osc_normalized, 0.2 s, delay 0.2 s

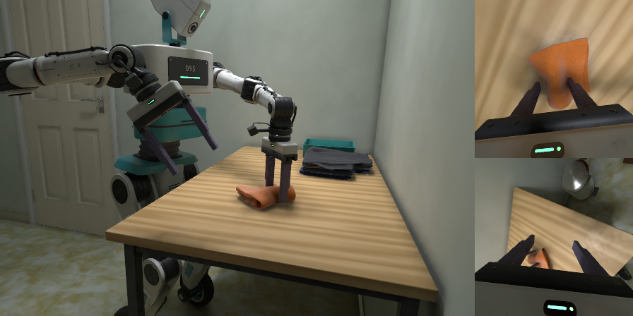R 493 -344 960, 47 30 -83, -70 -44 -56, 100. L 556 -55 806, -2 1 -100, -87 50 2, 71. Base. Camera 997 -857 1120, -58 79 -22, 80 59 2

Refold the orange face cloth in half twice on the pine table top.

[0.000, 0.000, 0.000, 0.000, 0.000, 0.000, -0.57, 0.000, 0.000, 0.000, 0.000, 0.000, 0.000, -0.24, 0.000, 0.000, 0.000]
